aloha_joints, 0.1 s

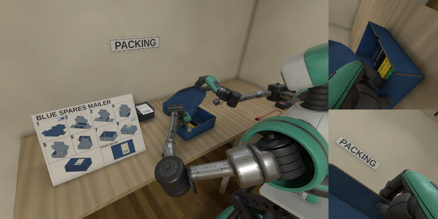R joints 80 42 -81 125 -22 -80 87, 581 -57 1066, 88 1 -47, 47 1 88, 0, tips 15 41 124, 21 54 125, 4 53 126, -13 53 123, -28 57 110. L joints 64 48 -59 104 81 -56 -56, 545 93 862, 43 -2 -90, 4 100 0, 5, tips 15 -36 124, 21 -56 126, 4 -56 126, -12 -57 122, -28 -53 110. Torso joints 205. Base. Camera -2 669 1456, 66 -55 -52, -63 -78 3
[1.123, 0.846, -1.028, 1.818, 1.412, -0.976, -0.979, 0.06, 0.015, -0.036, 0.124, 0.021, -0.056, 0.126, 0.004, -0.056, 0.126, -0.012, -0.057, 0.122, -0.028, -0.053, 0.110, 1.400, 0.734, -1.410, 2.183, -0.392, -1.393, 1.511, 0.00, 0.015, 0.041, 0.124, 0.021, 0.054, 0.125, 0.004, 0.053, 0.126, -0.013, 0.053, 0.123, -0.028, 0.057, 0.110, 0.205, 0.000, 0.000, 0.000]

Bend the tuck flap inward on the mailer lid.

[1.125, 0.844, -1.028, 1.817, 1.413, -0.978, -0.978, 0.00, 0.017, -0.057, 0.116, 0.020, -0.045, 0.121, 0.004, -0.050, 0.123, -0.012, -0.054, 0.121, -0.028, -0.053, 0.110, 1.307, 0.720, -1.535, 2.096, -0.788, -1.400, 1.699, 0.00, 0.017, 0.061, 0.116, 0.020, 0.044, 0.121, 0.004, 0.044, 0.122, -0.012, 0.046, 0.120, -0.027, 0.053, 0.109, 0.204, 0.000, 0.000, 0.000]
